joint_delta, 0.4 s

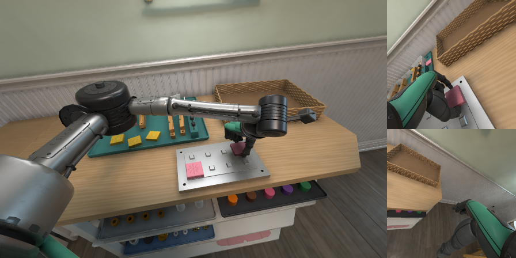R joints 92 78 -35 112 -94 102 -151, 444 -358 293, 0 0 -100, 100 0 0, 96, tips 15 -12 123, 21 106 124, 4 106 125, -13 107 122, -28 104 102. L joints 101 24 -93 105 54 -102 108, 522 42 37, 1 3 -100, -86 -51 -2, 31, tips 15 -15 124, 16 -77 126, 6 -45 63, -10 -42 56, -22 -42 51. Torso joints 193. Base. Head 23 29. Camera 167 35 390, 70 34 -63, 38 -92 -7

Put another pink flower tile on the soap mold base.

L500500500500499500500509t501507500i500495500m500500506r500502507l501502505 E499500
